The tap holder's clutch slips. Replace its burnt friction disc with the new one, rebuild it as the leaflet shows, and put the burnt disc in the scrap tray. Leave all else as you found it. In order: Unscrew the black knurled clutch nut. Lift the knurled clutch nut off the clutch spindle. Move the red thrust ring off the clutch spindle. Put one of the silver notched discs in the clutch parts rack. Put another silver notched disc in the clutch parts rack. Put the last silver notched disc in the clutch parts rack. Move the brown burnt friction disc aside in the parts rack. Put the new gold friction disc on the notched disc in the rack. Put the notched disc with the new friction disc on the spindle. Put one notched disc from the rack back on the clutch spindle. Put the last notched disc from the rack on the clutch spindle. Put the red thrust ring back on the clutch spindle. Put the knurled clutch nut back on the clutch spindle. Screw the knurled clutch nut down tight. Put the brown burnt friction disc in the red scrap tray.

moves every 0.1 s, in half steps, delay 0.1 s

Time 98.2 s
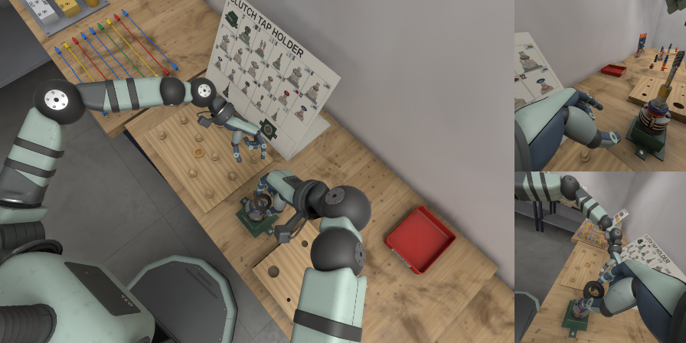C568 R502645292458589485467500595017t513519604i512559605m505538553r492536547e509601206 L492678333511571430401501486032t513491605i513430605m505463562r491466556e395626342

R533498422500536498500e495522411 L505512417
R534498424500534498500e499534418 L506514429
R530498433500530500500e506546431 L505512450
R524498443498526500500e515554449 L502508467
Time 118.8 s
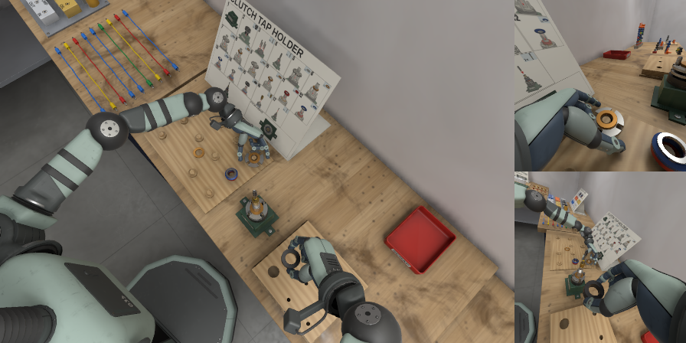C568 R514646267455589504509500600017t514519604i513560605m505538553r492537547e511616177 L493705349507570429400502492048t512502605i512420605m505464561r491466554e407653340

L494444485
L494438458500496500500
L496440429500494500500
L496448413500494500500e463434507
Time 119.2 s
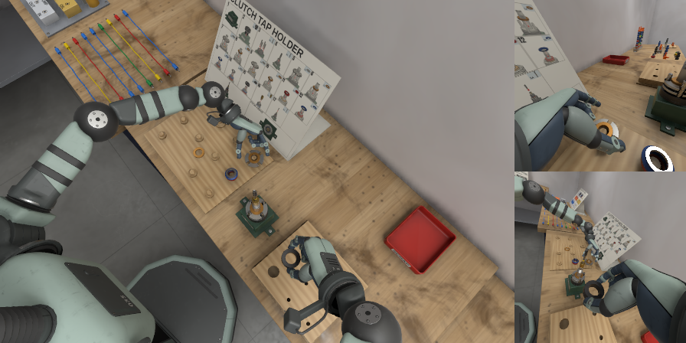C568 R514646267455589504509501600017t514519604i513560605m505538553r492537547e511616177 L493695346508570429400502491048t512502605i512420605m505463562r491466555e403643342

L496458406500494500500
L500466403500494500500
L503484407
L505500415
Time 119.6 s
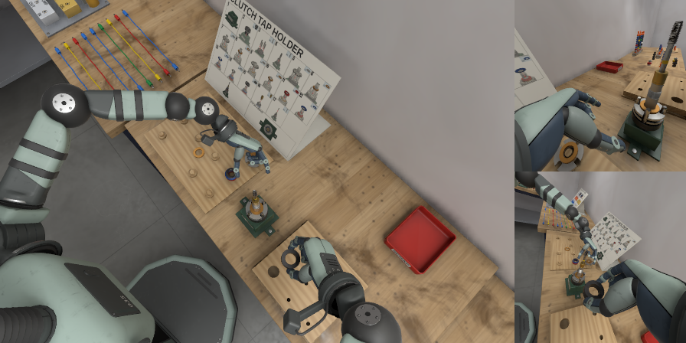C568 R513646267455589504509500600017t514519604i513560605m505538553r492537547e511616177 L493686326511571430401502486048t512502605i512419605m505463562r491466555e396630343

L504510437498500500500
L503510458
L499506480
hold
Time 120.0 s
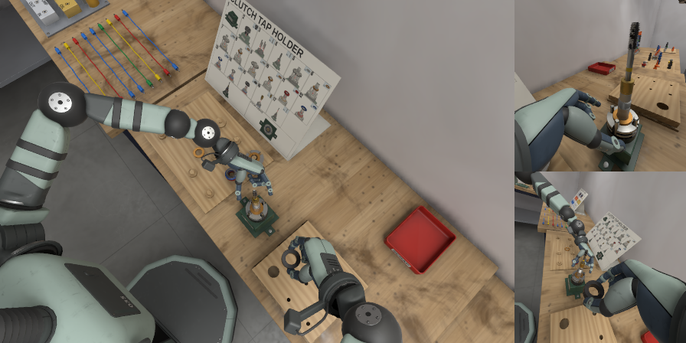C568 R514646267455589504509500600017t514519604i513560605m505538553r492537547e511616177 L495687312511570430401501485048t512502605i512419605m505463562r491466555e398628341

hold
hold
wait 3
L498504484
L501508471
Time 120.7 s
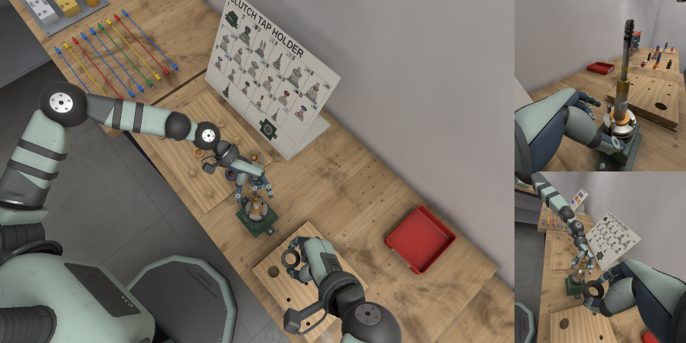C568 R514646267455589504509500600017t514519604i513560605m505538553r492537547e511616177 L495687311511570430401501485048t512502605i512419605m505463562r491466555e398628341

Rt501520494 L501510469
L500508475
L499504486
hold
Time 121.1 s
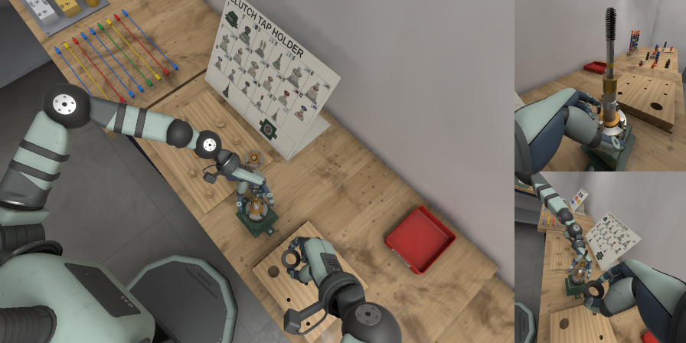C568 R514646267455589504509500600017t513519604i513560605m505538553r492537547e511616177 L495689306511570430401501485048t512502605i512419605m505463562r491466555e400628341

hold
Lt500499500i500501500
Lt500496500i500504500
Lt500492500i500508500
Lt500490500i500510500
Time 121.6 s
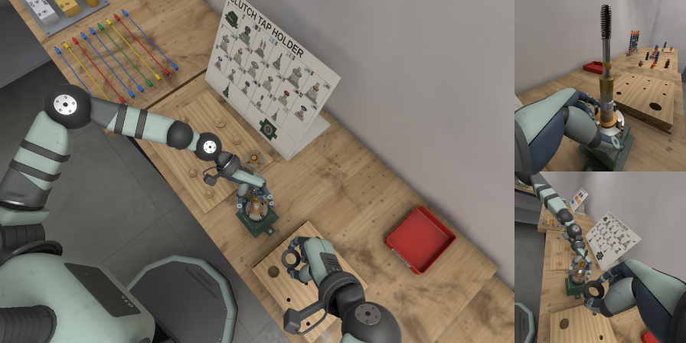C568 R514646267455589504509500600017t513519604i513560605m505538553r492537547e511616177 L495690305511570430401501485042t512498605i512424606m505463562r491466555e400628341

Lt500499500i500501500
Lt501495500i501505500m500500499r500500499
Lt501489500i501511500m500500497r500500497
Lt501484499i501515499
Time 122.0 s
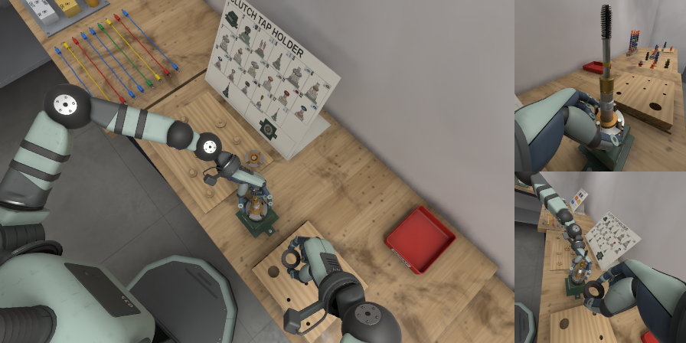C568 R514646267455589504509500600017t513519604i513560605m505538553r492537547e511616177 L495690305511570430401501485037t513495605i513427606m505463562r491466555e400628341

Lm500500497
Lt500484499i501516499m500500497r500500498
Lr500500498
Lm500500497r500500498
Lt501484498r500500498
hold
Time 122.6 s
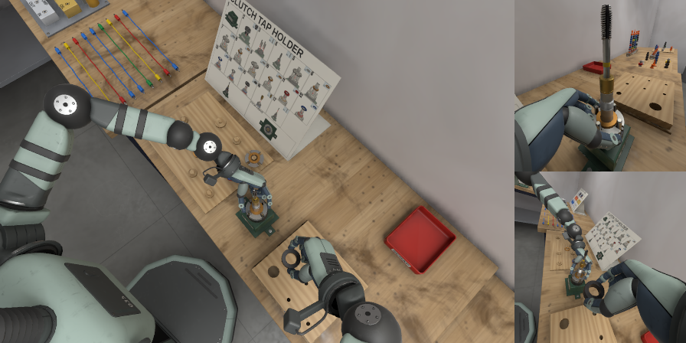C568 R514646267455589504509500600017t513519604i513560605m505538553r492537547e511616177 L495690305511570430401501485035t512493605i513429606m506463556r492466550e400628341

L498484499m500500498r500499498
L498466500
L498454500500502500500
Rt503520494 L496454501i501516498m500499499r500499499
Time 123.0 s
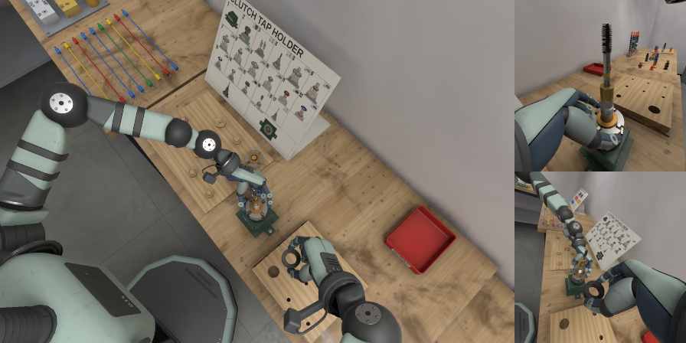C568 R514646267455589504509500600017t513519604i513560605m505538553r492537547e511616177 L495684305511570429401501486035t512493604i512428606m506463554r491465548e399625340

L496456501
L496462501
L498468500
L498472500
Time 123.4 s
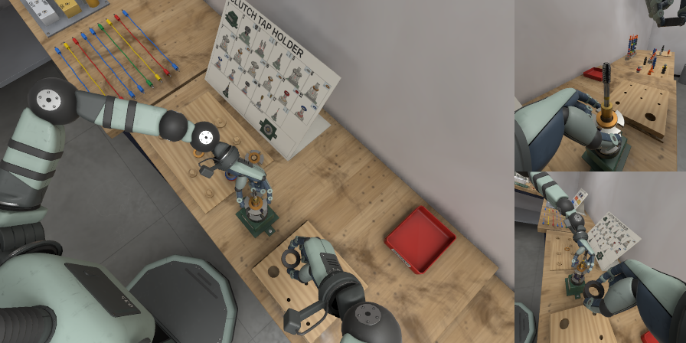C568 R514646267455589504509500600017t513519604i513560605m505538553r492537547e511616177 L495677305511570429401501486035t512493604i512429605m506462553r491464548e398622339

L498474500
L498472500
L496462499
L496444499
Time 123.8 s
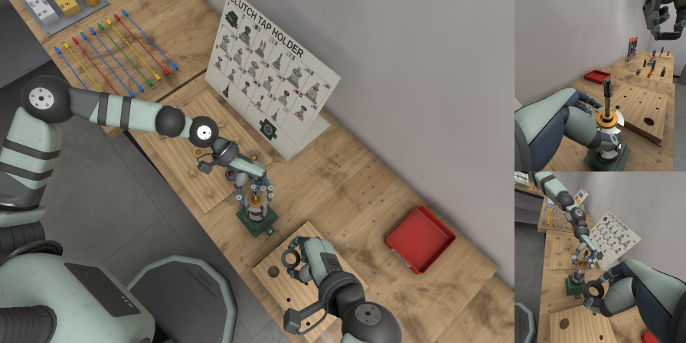C568 R514646267455589504509500600017t513519604i513560605m505538553r492537547e511616177 L495672305511570429401501486035t512494604i512429605m506462553r491464548e397619338

L496424499
L496406501
L485400506
L468410514
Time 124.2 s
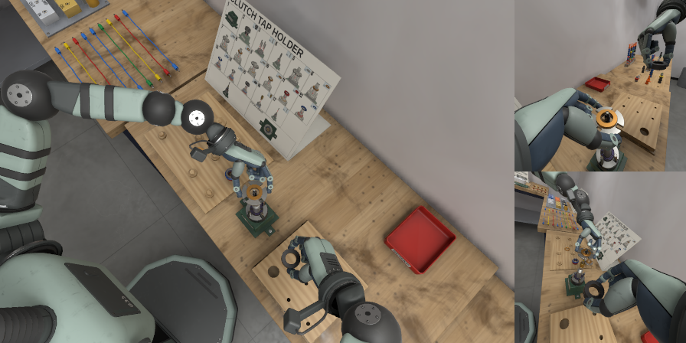C568 R514646267455589504509500600017t513519604i513560605m505538553r492537547e511616177 L495655306511570429401501486035t512494604i512429605m506462553r491464548e394612336

L439446527e442484507
L415490539e423502520
L409528542e423516524
L418554538e434524524
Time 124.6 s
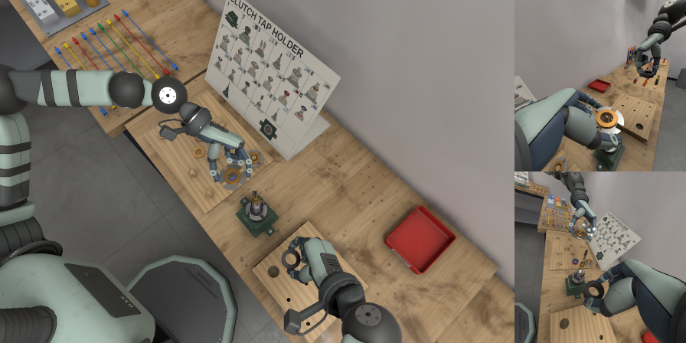C568 R513646267455589504509500600017t513519604i513560605m505538553r492537547e511616177 L481647312511570430401501486035t512494604i512429605m506462553r491464547e381608337

L429572531e446530523
L437582527e456534521
L442586524e461536517
L447588521e471540517
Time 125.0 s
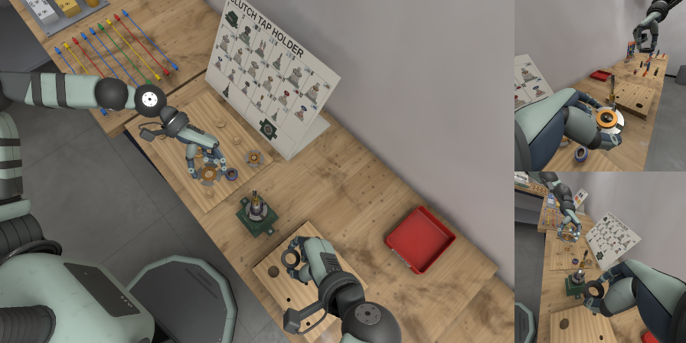C568 R514646267455589504509500600017t513519604i513560605m505538553r492537547e511616177 L467663319511570430401501486035t512494604i512429605m506462553r491464547e368614341

L460594515
L474600510
L486596503
L494586499
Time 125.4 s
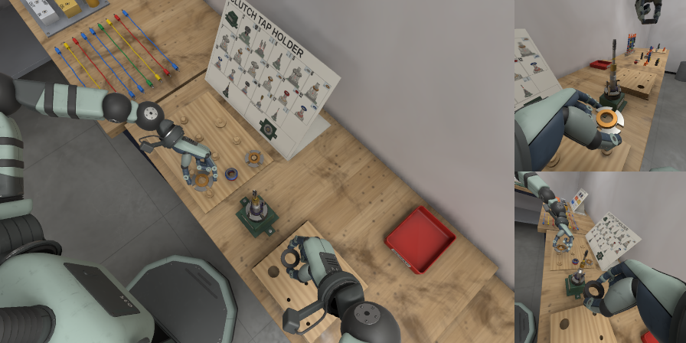C568 R513645267455589504509500600017t513519604i513560605m505538553r492537547e511616177 L460686322511570429401501486035t512494604i512429605m506462553r491464547e365624346

L498562499
L498542499
L498520499
hold
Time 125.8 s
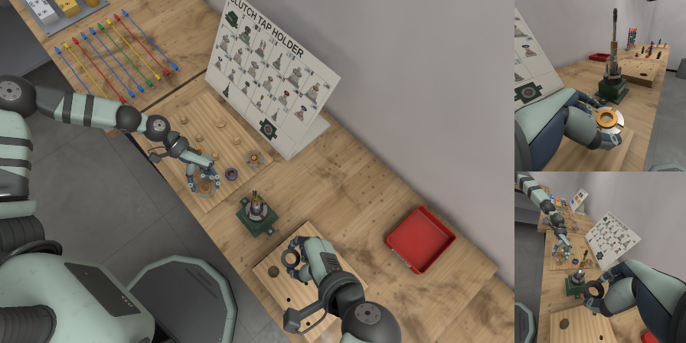C568 R513646267455589504509500600017t513519604i513560605m505538553r492537547e511616177 L460696322511570430401501486035t512494604i512429605m506462553r491464547e368629347

hold
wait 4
L500514498498500499500
L501532498
L500536498498500499500
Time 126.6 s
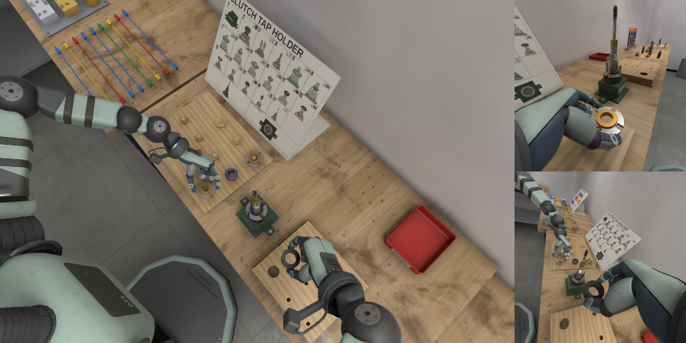C568 R513645267455589504509500600017t513519604i513560605m505538553r492537547e511616177 L460697321511570429401501486035t512494604i512429605m506462553r491464547e368630348

L498528500
L498522500
L498518499
L498510499
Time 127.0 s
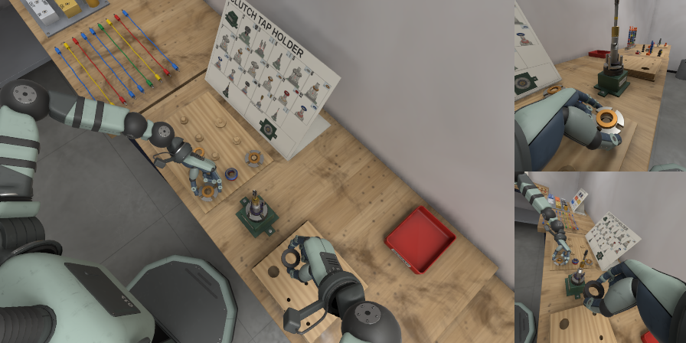C568 R513646267455589504509501600017t513519604i513560605m505538553r492537547e511616177 L460704322511569428401502486035t512494604i512429605m506462553r491464547e371634349

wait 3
Lt500492500i501508500
Lt501500500i500501500
Lt500501500i500499500
hold
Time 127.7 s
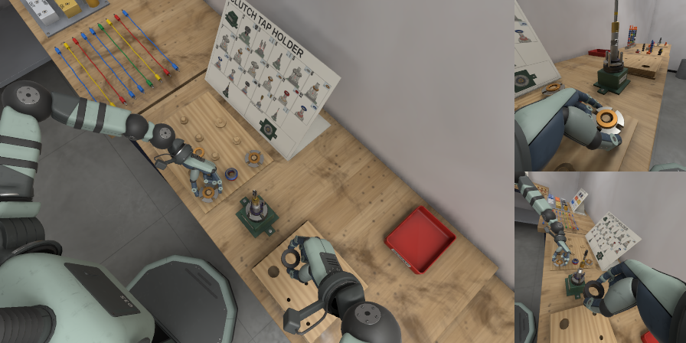C568 R513646267455589504509500600017t513519604i513560605m505538553r492537547e511616177 L460706321511569429401502486037t513495604i512428605m506462553r491464547e371635349

Lt500501500i500499500
Li500499500
Lt500505500i500495500
Lt500507500i500493500m500501504r500501504
Lt500505500m500500505r500502505
Lm500500505r500502505
Lm500500505r500501504
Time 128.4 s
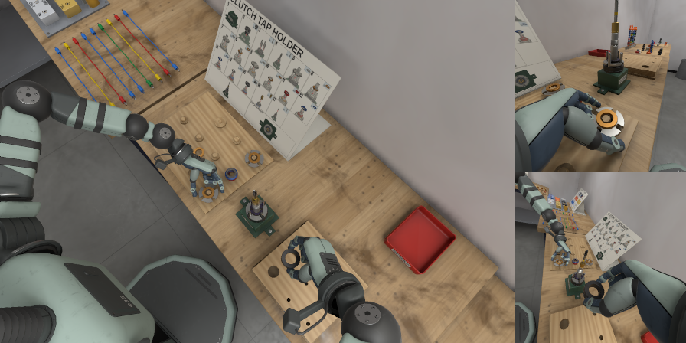C568 R513646267455589504509500600017t513519604i513560605m505538553r492537547e511616177 L460706321511569429401502486048t512502604i512420605m506463556r492466551e371635349

Li501500500m500501504r500500503
Lm500501503
hold
L498488500r500500501
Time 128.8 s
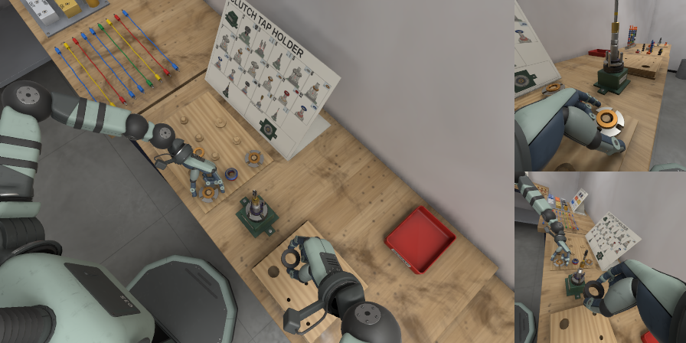C568 R513646267455589504509500600017t513519604i513560605m505538553r492537547e511616177 L460706321511569429401502486048t513502604i513420605m506464562r492466555e371635349

L497470505
L512454509
L539446509
L567448507502500501500
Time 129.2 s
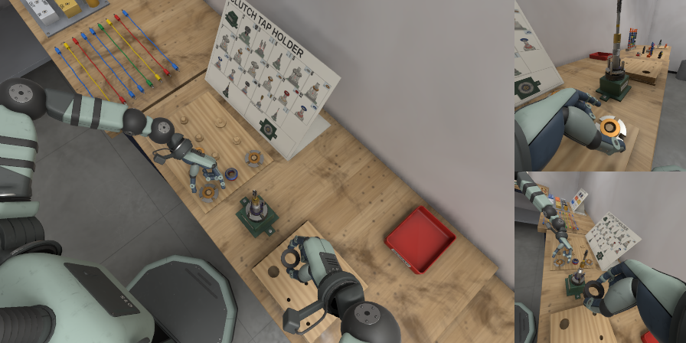C568 R513645267455589504509500600017t513519604i513560605m505538553r492537547e511616177 L462699323511569428401502486048t513502604i513420605m506464562r492466556e370632348

L591454501
L600462497502498500500
L601466495
L587476477502498500500
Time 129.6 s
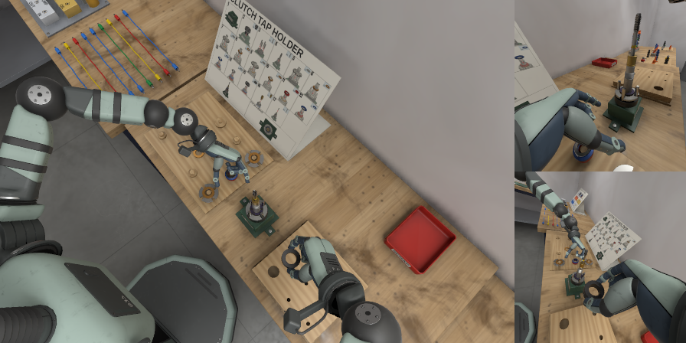C568 R514646267455589504509501600017t513519604i513560605m505538553r492537547e511616177 L482690323511570429401502486048t513502604i513420605m506464562r492466556e384629346

L562494450
L536506442e537510489
L515510449
L503508469
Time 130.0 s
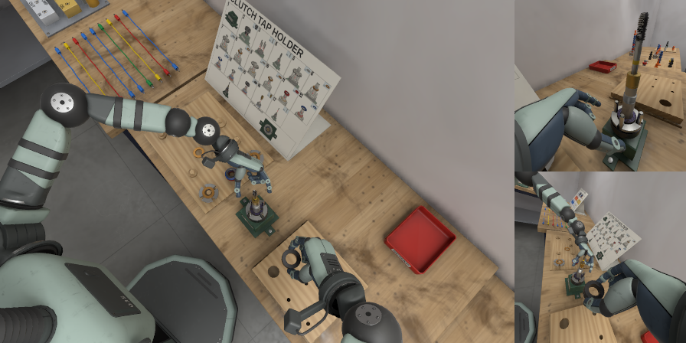C568 R514646267455589504509500600017t513519604i513560605m505538553r492537547e511616177 L494689314511570430401501485048t513502604i513420605m506464562r492466556e397629342

hold
hold
hold
hold
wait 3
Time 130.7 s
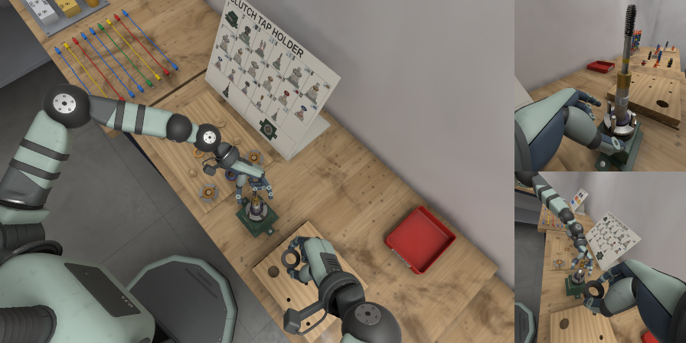C568 R514646267455589504509500600017t513519604i513560605m505538553r492537547e511616177 L495690312512570430401502485048t513502604i513420605m506464562r492466556e398630342

L498504484
L501510469
L502512467
L500508475
L497504486
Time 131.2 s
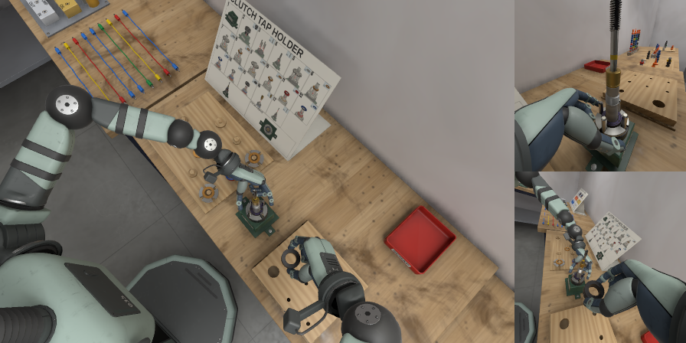C568 R514646267455589504509500600017t513519604i513560605m505538553r492537547e511616177 L495692307512570430401501485048t513502604i513420605m506464562r492466556e400630342

hold
hold
hold
Lt500498500i500502500
Rt504520495 Lt500494500i500506500
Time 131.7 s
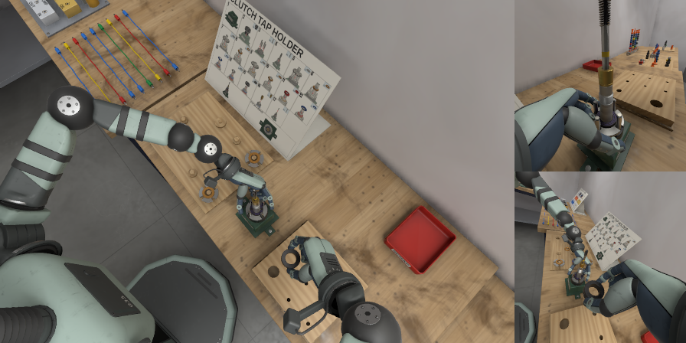C568 R514646267455589504509500600017t513519604i513560605m505538553r492537547e511616177 L495692305512570430401502485047t513502604i513420605m506464562r492466556e400631342

Lt500491500i500509500
Lt500489500i500506500
Lt500495500i500505500
Rt501520494 Lt500499500i500503500
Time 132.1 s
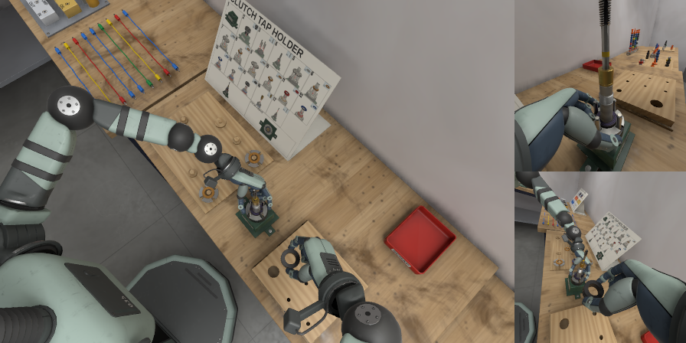C568 R514646267455589504509500600017t515519605i513560605m505538553r492537547e511616177 L495692305512570430401501485036t512494604i513427605m506464562r492466556e400631342

Lt500494500i500510500m500500499r500500499
Lt501487499i501515499m500500497r500500497
Lt501484499i501516499
Lt501483499i501517498m500500497
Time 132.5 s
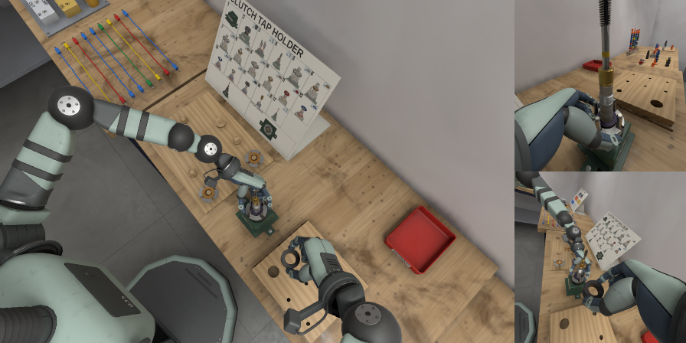C568 R514646267455589504509500600017t515519605i513560605m505538553r492537547e511616177 L495692305512570430401502485035t512494604i513429605m506464560r492466554e400631342

Lt501483499m500500497r500500498
Rt500520494 Li501517498r500500498
Lm500500497r500500498
L498496500
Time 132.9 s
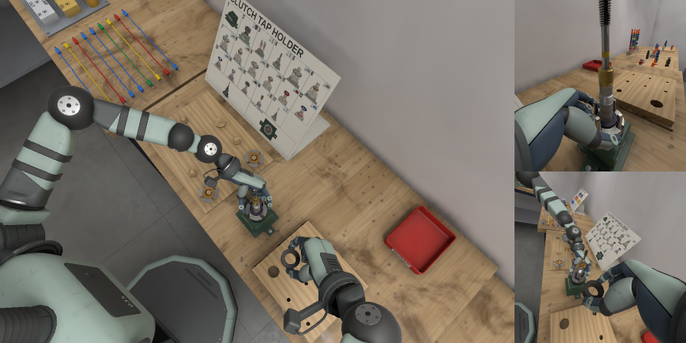C568 R514646267455589504509500600017t515519605i513560605m505538553r492537547e511616177 L495692305512570430401502485035t513494605i512429605m506464557r492466551e400631342

L498484500m500500497r500500498
L498468500500502500500
L498456499
L498452499m500499499r500499498
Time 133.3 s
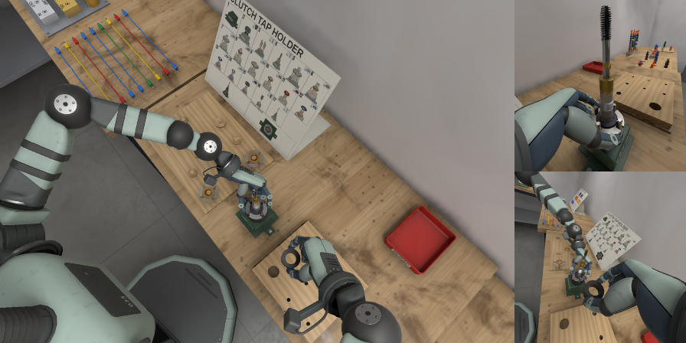C568 R514646267455589504509500600017t514519605i513560605m505538553r492537547e511616177 L495688305511570430401501486035t512494605i512429605m506464554r492466549e400629341

L498452499502502500500
L498454500
L498462500
L496470501r500499499
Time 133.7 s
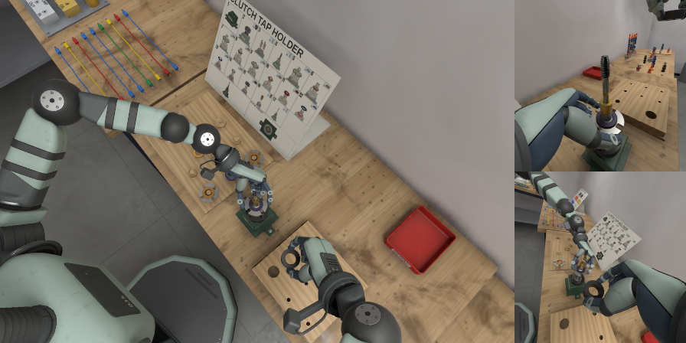C568 R514646267455589504509500600017t514519605i513560605m505538553r492537547e511616177 L495679305510571430401501487035t512494605i512429605m506463553r492465548e398623340

L496474501
L498474499
L498472499
L498464500
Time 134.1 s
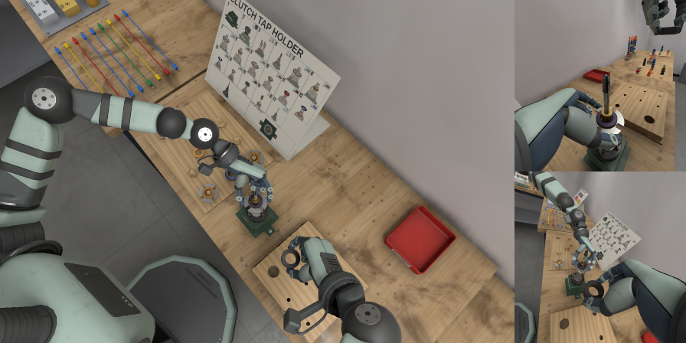C568 R514646267455589504509500600017t514519605i513560605m505538553r492537547e511616177 L495674305510571430401502487035t512494605i512429605m506463553r491464547e397620339

L498448500
L498428500
L496408499
L492400502
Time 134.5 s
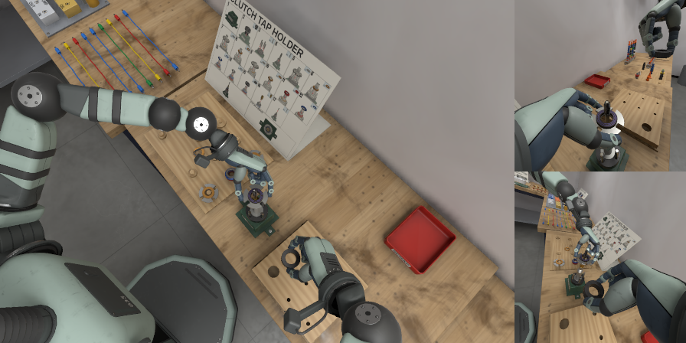C568 R514646267455589504509500600017t514519605i513560605m505538553r492537547e511616177 L496662305510571430401502487035t512494605i512429605m506463553r491464547e395615337

L471414517t500483498r500499500
Rt500520494 L447440535
L424474551e431502520
L412506556e424514526
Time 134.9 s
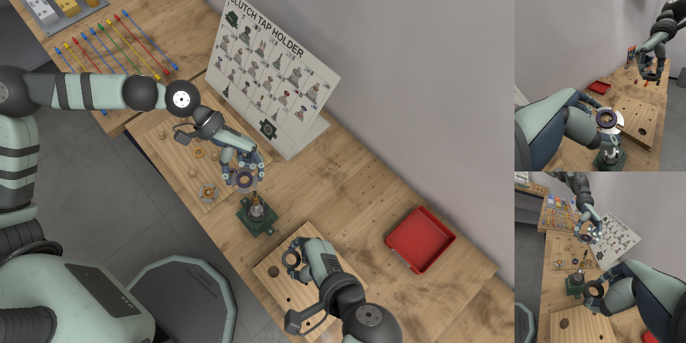C568 R514646267455589504509500600017t513520605i513560605m505538553r492537547e511616177 L488646310510571430401502487035t512494604i512429605m506463553r491464547e388608335

L412530556
L419546550
L423554547
L425556546
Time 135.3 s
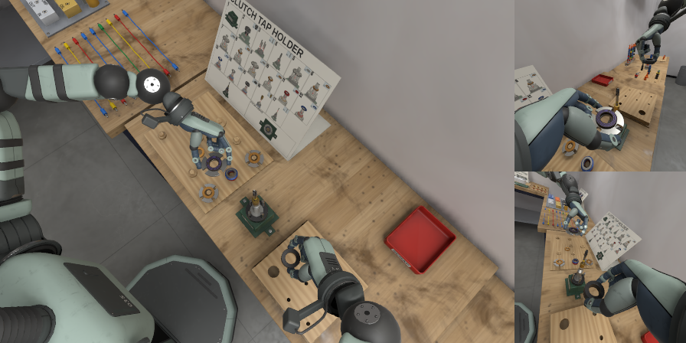C568 R513646267455589504509500600017t512520604i513560605m505538553r492537547e511616177 L471653321511571430401502487035t511494604i512429605m506463553r491464547e371612340

L423558549
L423558549
L427562546
Rt503520494 L433568540
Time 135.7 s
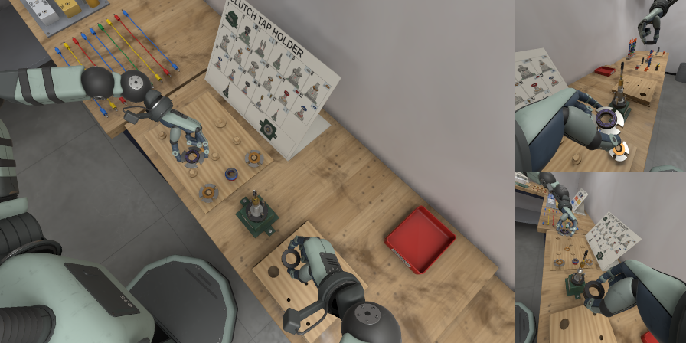C568 R513646267455589504509500600017t512520604i513560605m505538553r492537547e511616177 L455666332511571430401502487035t511494604i512429605m506463553r491464547e359618342

L452580530
L469592518498502500500
L485594508
L496584501500500500500
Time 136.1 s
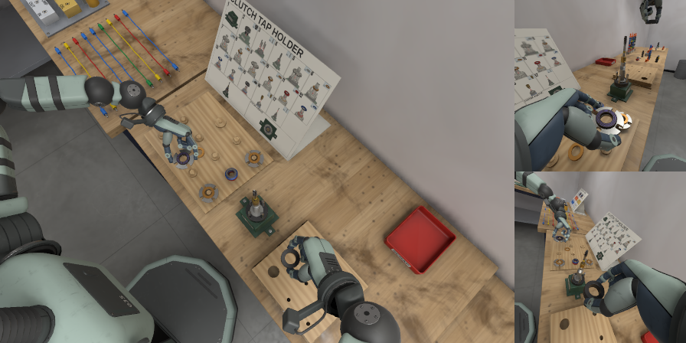C568 R513645267455589504509500600017t512520604i513560605m505538553r492537547e511616177 L446684338510570430401502488035t511494604i512429605m506463553r491463547e354625344

L499562496
L497542497
L498520499
hold
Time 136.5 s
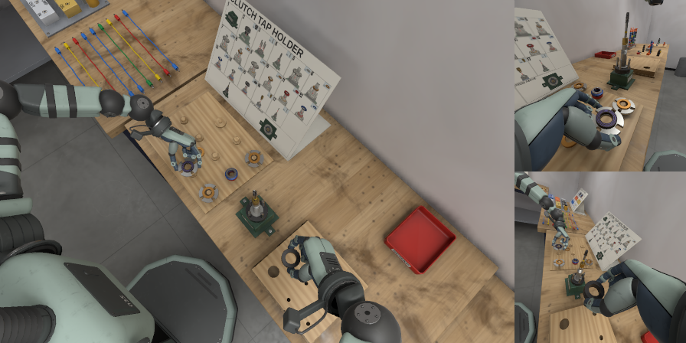C568 R513646267455589504509500600017t512520604i513560605m505538553r492537547e511616177 L446697337510570430401501487035t511494604i512429605m506463553r491464547e357630347

hold
hold
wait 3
Rt504520494 L500514498498498500500
L500532498496496499500
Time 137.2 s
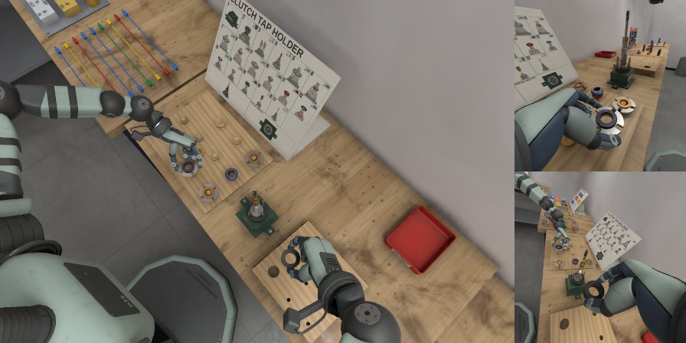C568 R513646267455589504509500600017t512520604i513560605m505538553r492537547e511616177 L446697338510570430401501487035t511494604i512429605m506463553r491463547e357631347

L498536500496496499500
L498528500
L498522499
L497518497
